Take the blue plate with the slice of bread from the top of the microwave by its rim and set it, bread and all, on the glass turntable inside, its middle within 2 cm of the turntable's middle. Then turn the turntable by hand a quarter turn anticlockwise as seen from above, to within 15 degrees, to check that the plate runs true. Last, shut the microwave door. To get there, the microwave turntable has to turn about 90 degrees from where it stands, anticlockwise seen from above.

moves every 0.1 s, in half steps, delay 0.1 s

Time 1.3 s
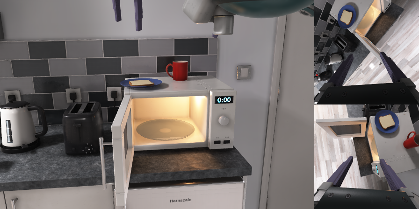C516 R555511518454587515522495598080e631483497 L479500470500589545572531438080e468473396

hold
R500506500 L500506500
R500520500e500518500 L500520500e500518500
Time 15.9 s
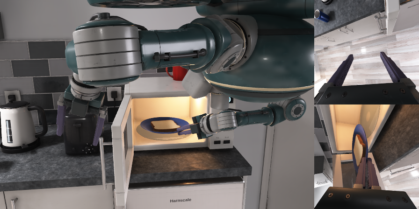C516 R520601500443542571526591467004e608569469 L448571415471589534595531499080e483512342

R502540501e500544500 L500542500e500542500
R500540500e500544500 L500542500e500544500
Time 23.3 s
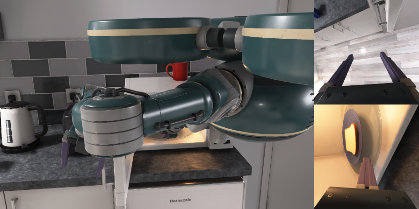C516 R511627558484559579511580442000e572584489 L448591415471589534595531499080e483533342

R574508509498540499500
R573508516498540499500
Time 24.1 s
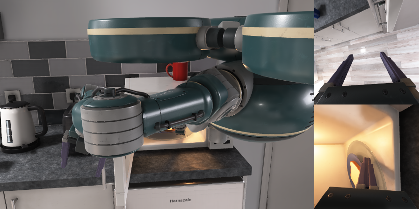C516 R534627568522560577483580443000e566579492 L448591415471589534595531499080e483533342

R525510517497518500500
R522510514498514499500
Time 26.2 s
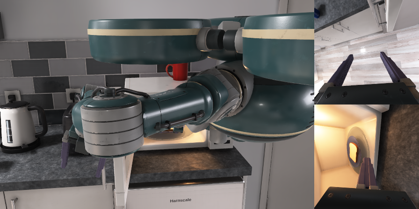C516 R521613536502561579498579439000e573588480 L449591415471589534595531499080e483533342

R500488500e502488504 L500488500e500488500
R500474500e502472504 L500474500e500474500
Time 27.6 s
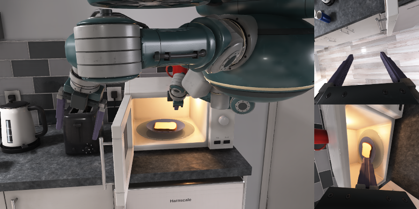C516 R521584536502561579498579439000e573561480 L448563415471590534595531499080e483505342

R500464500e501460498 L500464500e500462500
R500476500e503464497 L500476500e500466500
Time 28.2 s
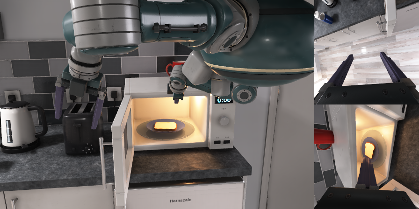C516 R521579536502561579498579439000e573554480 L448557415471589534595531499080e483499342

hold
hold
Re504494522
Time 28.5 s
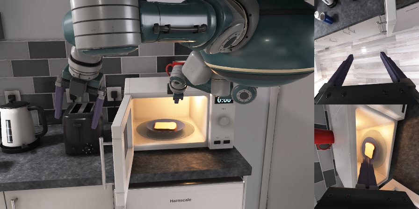C516 R521579536502561579498579439000e573554480 L448557415471589534595531499080e483499342

Re509484545 L500500500
R499498502e510476553
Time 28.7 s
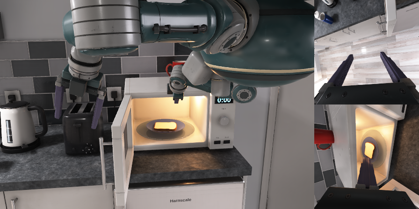C516 R521579536502561579498579439000e574553485 L448557415471589534595531499080e483499342

Re507472551
R500500500e505470549
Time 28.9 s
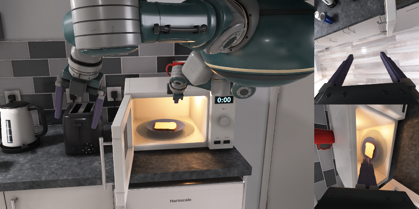C516 R521579536502561579498579439000e575550490 L448557415471589534595531499080e483499342

Re502470547
R500500500497498500500e500468543
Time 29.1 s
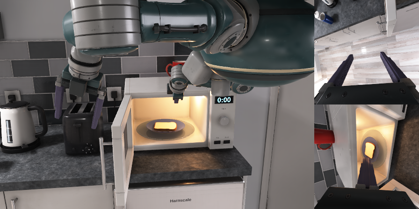C516 R521579536502561579498579439000e575547495 L448557415471589534595531499080e483499342

R489496491496494499500e496474529
R477492478496488499500e489486509
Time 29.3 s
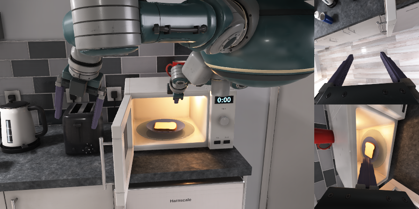C516 R520578536501562579500579438000e574544498 L448557415471589534595531499080e483499342

R457488461493478496500e483496498
R442484448491470495500e476496495
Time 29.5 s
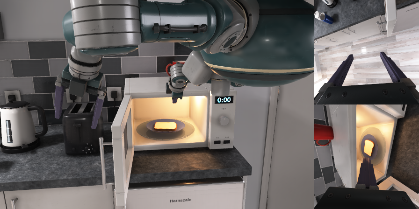C516 R516577532496564577505577437000e573543498 L448557415471589534595531499080e483499342

R433480437491466495500
R430480434490464496500
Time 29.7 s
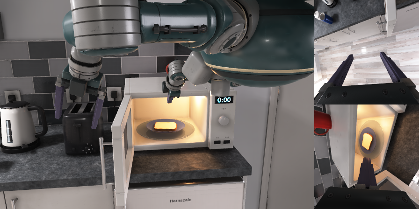C516 R509575525488566574514575435000e569542497 L448557415471589534595531499080e483499342

R430480434488462495500
R430478434490462494500
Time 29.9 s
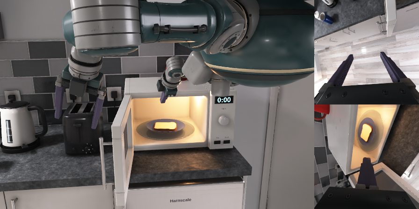C516 R502573518479569569525572435000e566542496 L448557415471589534595531499080e483499342

R433480434490464494500
R433480434488464495500
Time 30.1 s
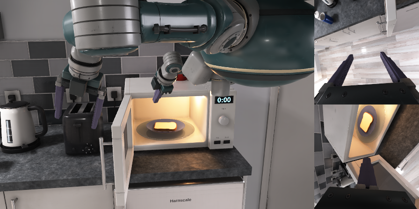C516 R495571511472573563535569436000e561540494 L448557415471589534595531499080e483499342

R433480434490464496500
R433478431490462496500
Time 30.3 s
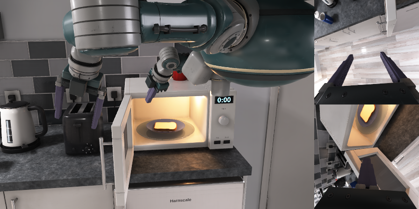C516 R488569504465575556544566439000e557538493 L448557415471589534595531499080e483499342

R431480430488462495500
R428478430488464495500
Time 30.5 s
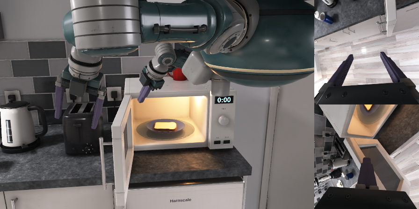C516 R481567497460578548554562443000e553536490 L448557415471589534595531499080e483499342

R419482438490466496500
R407486446491470498500
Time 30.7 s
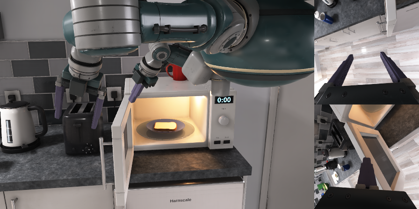C516 R472565490456581540562559448000e547533487 L448557415471589534595531499080e483499342

R409496464494480498500
R421510485
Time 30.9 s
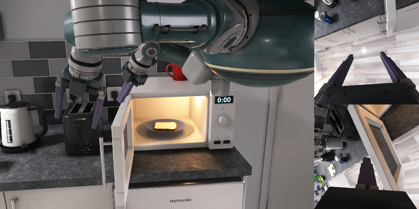C516 R462564485454582534566557452000e541527482 L448557415471589534595531499080e483499342

R432520499499498502500
R452542501
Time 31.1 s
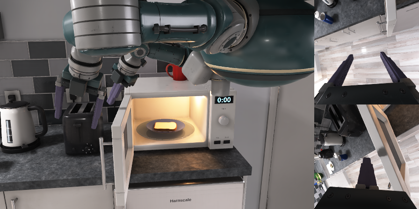C516 R455566485454582533567557452000e537523476 L448557415471589534595531499080e483499342

R476566500
R510566501502502501500
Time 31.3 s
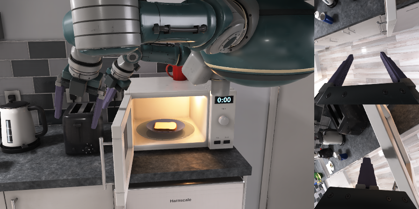C516 R452573484454582533567557452000e535521472 L448557415471589534595531499080e483499342

R541548501502504501500e534552534
R565528501502506501500e551560557
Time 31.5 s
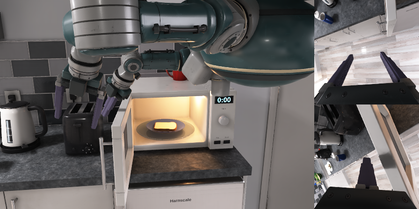C516 R456578484453582534566558452000e538527474 L448557415471589534595531499080e483499342

R581514501502510501500
R597508507502512501500
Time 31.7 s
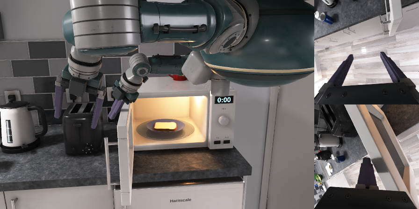C516 R464579484454581536564558450000e544533481 L448557415471589534595531499080e483499342

R602502514500514503500
R604502526502516501500
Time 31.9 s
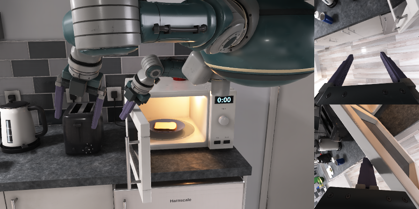C516 R474579486454581538561559448000e552538486 L448557415471589534595531499080e483499342

R602502538503516503500
R600502547503516503500
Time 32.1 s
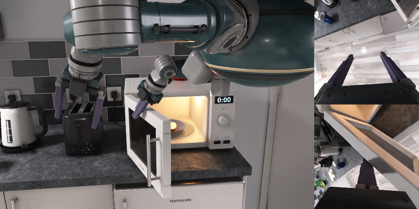C516 R485579489456580541558561445000e559541491 L448557415471589534595531499080e483499342

R599502551504518501500
R598500555504518501500
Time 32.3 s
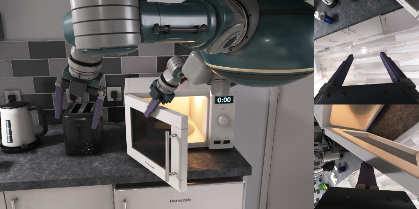C516 R495579494457579545554562443000e568543495 L448557415471589534595531499080e483499342

R596500554503518500500
R596500557503518500500
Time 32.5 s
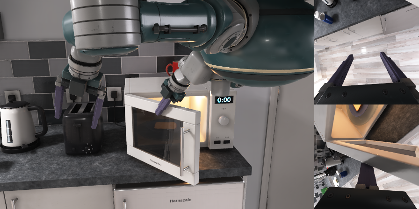C516 R505579500460578548550562440000e577544499 L448557415471589534595531499080e483499342

R592498561503516503500
R587496567504516501500
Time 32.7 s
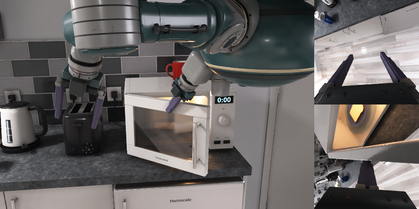C516 R515579506461577550546563438000e586543502 L448557415471589534595531499080e483499342

R579496571504516501500
R566496567504514501500
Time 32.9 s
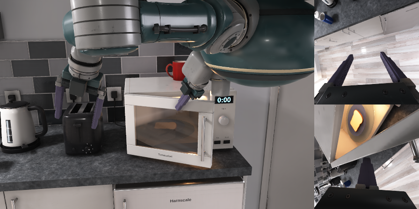C516 R524579513464576554542565436000e595539505 L448557415471589534595531499080e483499342

R556496567503510500500
R543496561502508501500
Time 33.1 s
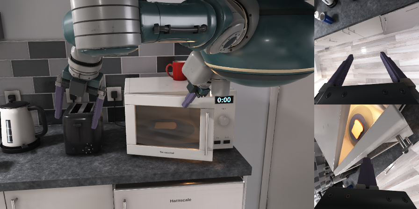C516 R530578520466576556540565435000e602535507 L448557415471589534595531499080e483499342

R535496557502508501500
R526496549502508501500
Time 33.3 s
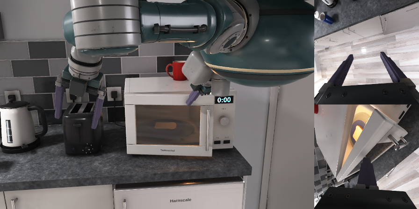C516 R533578526467575557537566435000e606531508 L448557415471589534595531499080e483499342

R522496545501506498500
R515498537501504498500
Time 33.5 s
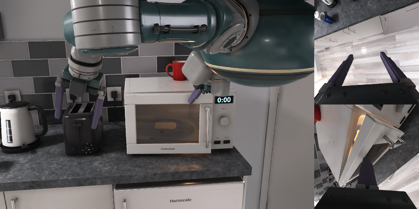C516 R536577531468575558536566434000e609529509 L448557415471589534595531499080e483499342

R511498533502504501500
R508498528
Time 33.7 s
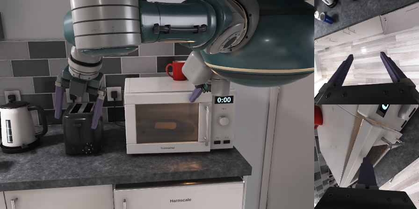C516 R537577534469575559535566434000e610527509 L448557415471589534595531499080e483499342

R508498525500502500500
R509498526501504498500
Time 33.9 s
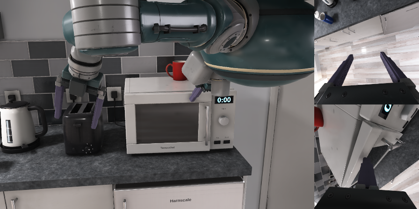C516 R537577536468575558534566433000e611526510 L448557415471589534595531499080e483499342

R511498530
R506500518503502500500
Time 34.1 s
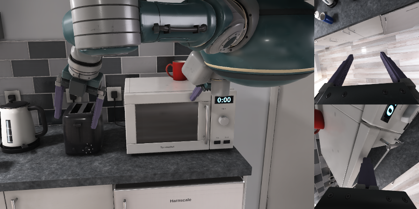C516 R538577538469575558534566433000e611525510 L448557415471589534595531499080e483499342

hold
hold
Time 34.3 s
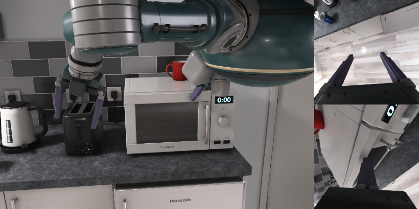C516 R538577538469575558534566433000e611525510 L448557414471590534595531499080e483499342

R506496500
R507492482501504498540
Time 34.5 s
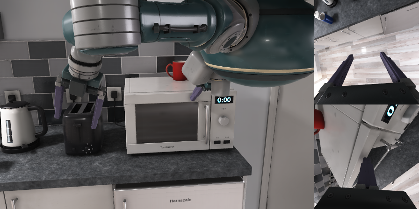C516 R538577538469575559534567433000e612525510 L448557415471589534595531499080e483499342

R505486457501502498540
R504480443500500500540
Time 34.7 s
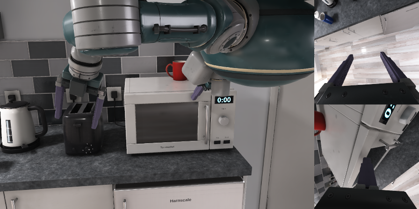C516 R539575534470575559533567433000e611526510 L448557415471589534595531499080e483499342

R503480450500500500540
R503486466500500500540e492504501
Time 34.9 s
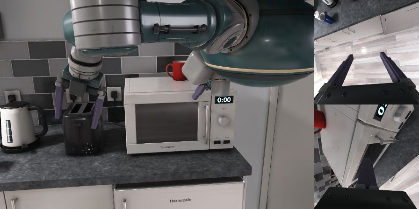C516 R540573529470574560533567433006e611527509 L448557415471589534595531499080e483499342

R500492482500500500540e492500503
R500496494500500500540
